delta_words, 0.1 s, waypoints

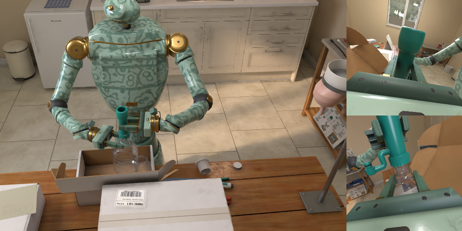R -203 1004 1066, 95 0 -31, -31 0 -95, 47. L -200 902 1064, -100 0 -1, -1 1 100, 35. Base. Camera 1285, 1 63 78, 100 -1 0

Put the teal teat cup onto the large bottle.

R right 0 close 17 L left 4 down 4 away 2 tipaway 0 close 15 B500500499
